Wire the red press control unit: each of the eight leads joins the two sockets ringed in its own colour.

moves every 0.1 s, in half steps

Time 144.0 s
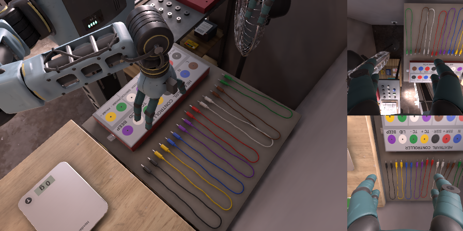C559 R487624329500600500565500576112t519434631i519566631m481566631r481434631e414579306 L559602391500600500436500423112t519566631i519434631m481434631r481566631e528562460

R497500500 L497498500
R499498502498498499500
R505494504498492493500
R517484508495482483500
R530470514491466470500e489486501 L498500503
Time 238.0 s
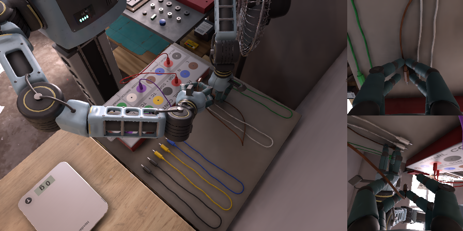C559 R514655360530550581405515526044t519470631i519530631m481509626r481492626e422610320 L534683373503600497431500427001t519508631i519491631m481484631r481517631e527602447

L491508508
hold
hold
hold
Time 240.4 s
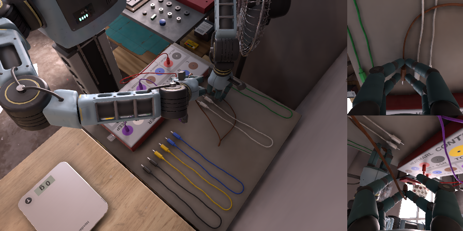C559 R505651366520569570402519509044t519470631i519530631m481509626r481492626e419599316 L535680373502600497431500427001t519508631i519491631m481484634r481508631e527600447

R403448563425456501500e500372516 L505420478480532489500r500496496
R403448566422456502500e508366535 L488418483468550485500r500492495
R403452571421456503500 L475426493462562480500r500488494
R403460573421456503500 L463438504456568478500r500485494
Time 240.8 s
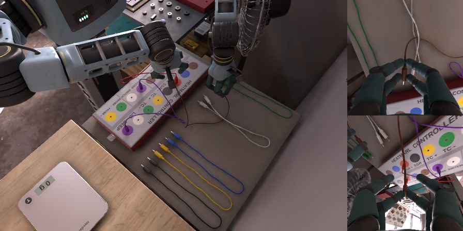C559 R491644374508590542403517481044t519470631i519530631m481509626r481492626e419577320 L535669369507599485419497442000t519508631i519491631m481486633r481510630e529595454

R405476570423456503500 L458446507455570477500e509484592
R421516557436464503500 L456452511456570478500e504492591
R441556542452472502500 L453454511456572478500
R464588525473484502500 L453456511458572479500
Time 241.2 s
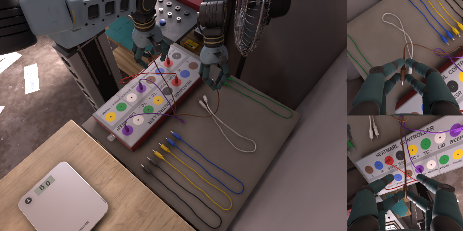C559 R477642384502600503411503455044t519470631i519530631m481509626r481492626e425563332 L528660370508590458402499479000t519508631i519491631m481483634r481507630e530593469

R481602511 L454458512458570479500
R490596502 L462464513461562482500
R494580501 L468470511468550485500
R494550501e521516509 L479480507479532491500
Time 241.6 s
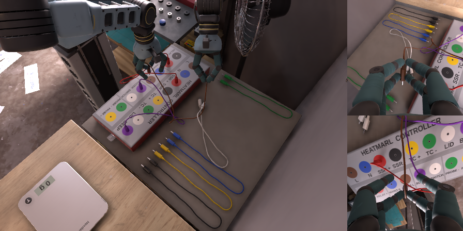C559 R474660386501600495413498450044t519470631i519530631m481509626r481492626e432567336 L521652371496576435403512520000t519508631i519491631m481483634r481506630e529595482

L488490503
hold
hold
L497500500
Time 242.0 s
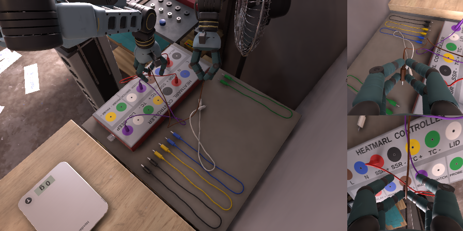C559 R473663386501600495413499450043t519470631i519530631m481509626r481492626e433568337 L519651372493573432405515526000t519508631i519491631m481483634r481506630e528596484

hold
hold
hold
L496500499
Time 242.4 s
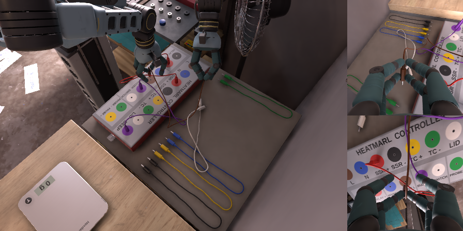C559 R473663386501600495413499450043t519470631i519530631m481509626r481492626e433568337 L519651372493573432405515526000t519508631i519491631m481483634r481506630e528596484

hold
hold
hold
hold
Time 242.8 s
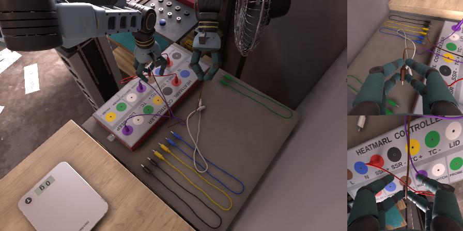C559 R473663386501600495413499450043t519470631i519530631m481509626r481492626e433568337 L519651372493573432405515526000t519508631i519491631m481483634r481506630e528596484

hold
hold
hold
hold
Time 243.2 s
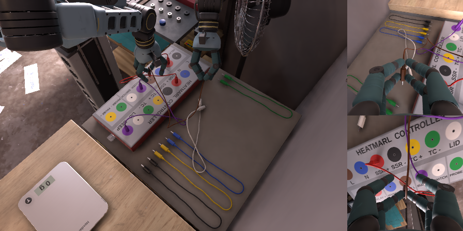C559 R473663386501600495413499450043t519470631i519530631m481509626r481492626e433568337 L519651372493573432405515526000t519508631i519491631m481483634r481506630e528596484

hold
hold
hold
hold
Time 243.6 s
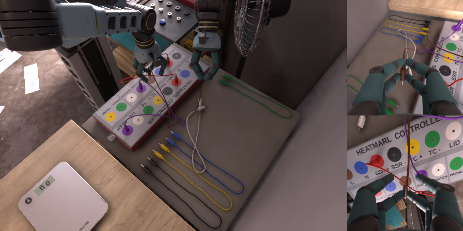C559 R473663386501600495413499450043t519470631i519530631m481509626r481492626e433568337 L519651372493573432405515526000t519508631i519491631m481483634r481506630e528596484

R497506498497500498500
R498512496493500497500
R497514498493500497500
R498512499
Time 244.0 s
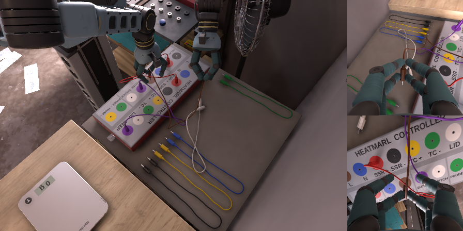C559 R474664386502600493413498450043t519470631i519530631m481509626r481492626e434567338 L519651372493573432405515526000t519508631i519491631m481483634r481506630e528596484

R497510500
R497510498
hold
R496504499
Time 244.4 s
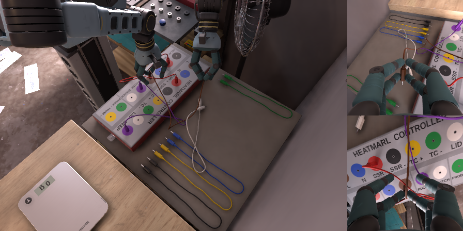C559 R474666385503600492413498450043t519470631i519530631m481509626r481492626e435568339 L519651372493573432405515526000t519508631i519491631m481483634r481506630e528596484

R497502500
hold
hold
R497508500
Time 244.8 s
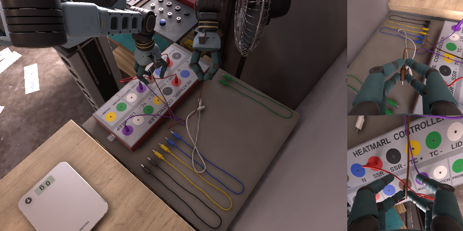C559 R474666386503600492413498450043t519470631i519530631m481509626r481492625e435568339 L519651372493573432405515526000t519508631i519491631m481483634r481506630e528596484

R496514499
R496522499
R496526499
R498524499
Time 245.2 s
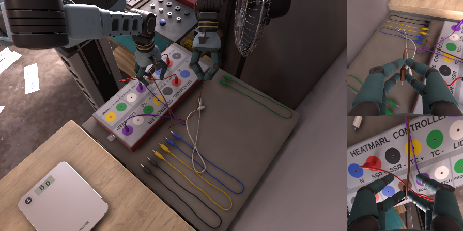C559 R473668386503600492413498450043t519470631i519530631m481509625r481492625e435569339 L519651372493573432405515526000t519508631i519491631m481483634r481506630e528596484

R498526499
R498524499
hold
hold
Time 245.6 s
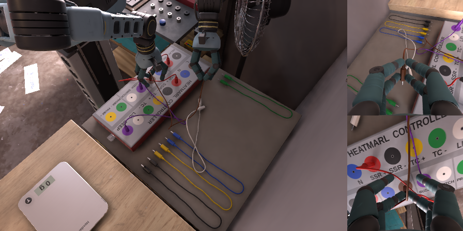C559 R474669386502600493413498450043t519470631i519530631m481510625r481494624e436570339 L519651372493573432405515526000t519508631i519491631m481483634r481506630e528596484

R496514499
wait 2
R496508499
R496502499
R496498499
R496494499
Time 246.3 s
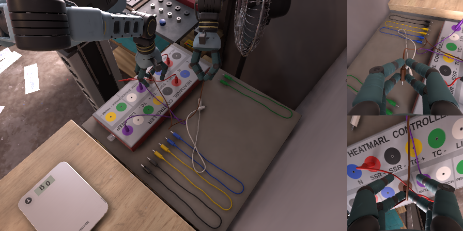C559 R474669386502600492413498450043t519470631i519530631m481509625r481493624e436570339 L519652372493573432405515526000t519508631i519491631m481483634r481506630e528596484

hold
R497496500
hold
hold
Rm500509499r500489500
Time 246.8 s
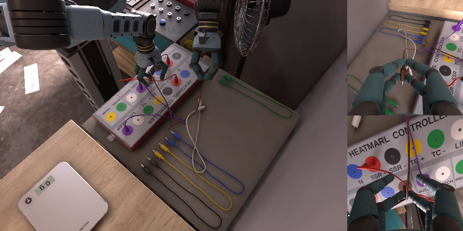C559 R474669386503600492413498450043t519470631i519530631m481509626r481493625e436570339 L519651372493573432405515526000t519508631i519491631m481483634r481506630e528596484

Rm500512501r500487502
Rm500517504r500481505
Rm500520504r500480504
Rm500520503r500480503
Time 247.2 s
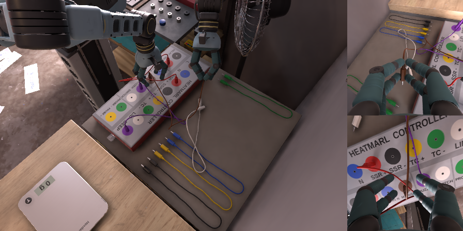C559 R474668386503600492413498450043t519470631i519530631m481525629r481476628e436569339 L519651372493573432405515526000t519508631i519491631m481483634r481506630e528596484

Rm500521501r500479501
Rm500516501r500484501
Rm500511501r500489501
Rm500506501r500493501
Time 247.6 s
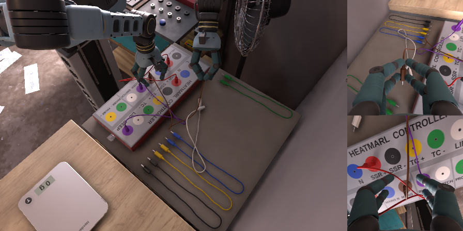C559 R474668386503600492413498450043t519470631i519530631m481545630r481456630e436569339 L519651372493573432405515526000t519508631i519491631m481483634r481506630e528596484

hold
hold
Rm500501500
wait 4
R496500499
hold
hold
hold
R498468499t500488500i500512500m500493500r500506500
